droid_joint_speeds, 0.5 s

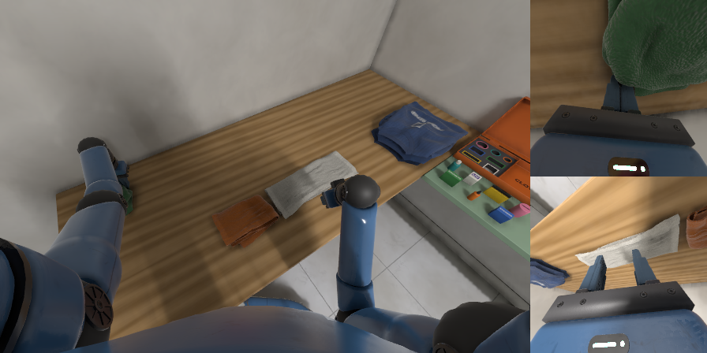R joints -4 0 136 -2 -110 -15, 463 -198 961, 44 -1 -90, -27 95 -14, 48. L joints 38 49 37 -2 -82 -21, 565 613 828, 2 7 -100, -30 95 6, 6. Torso joints 656. Base. Head 3 54. Camera 103 4 1572, 58 3 -81, 5 -100 0

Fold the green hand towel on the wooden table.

[0.00, 0.00, 0.00, 0.00, 0.00, 0.00, 0.49, -0.01, -0.37, 1.05, 0.07, -0.44, -0.12, 0.99, 0.000, 0.000, 0.000, 0.000, 0.00, 0.00]
